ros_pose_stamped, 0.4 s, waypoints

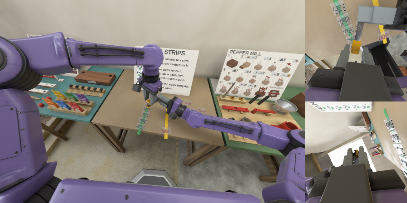R 515 -7 877, 57 82 0, -24 17 -96, 16. L 459 42 925, -5 4 -100, -65 -76 0, 34. Base. Camera 127 5 1307, 64 4 -76, 7 -100 0
right_pose: {position: {x: 0.5147, y: -0.0068, z: 0.8769}, orientation: {x: -0.635, y: 0.308, z: -0.110, w: 0.700}}
right_gripper: {position: 0.0165}
left_pose: {position: {x: 0.4592, y: 0.0423, z: 0.9251}, orientation: {x: -0.938, y: 0.345, z: 0.033, w: 0.012}}
left_gripper: {position: 0.0335}
base: {forward: 0.0000, left: 0.0000, turn_left: 0.000}

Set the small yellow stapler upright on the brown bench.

right_pose: {position: {x: 0.5148, y: -0.0068, z: 0.8771}, orientation: {x: -0.635, y: 0.308, z: -0.110, w: 0.700}}
right_gripper: {position: 0.0115}
left_pose: {position: {x: 0.4595, y: 0.0434, z: 0.9147}, orientation: {x: -0.936, y: 0.351, z: 0.032, w: 0.011}}
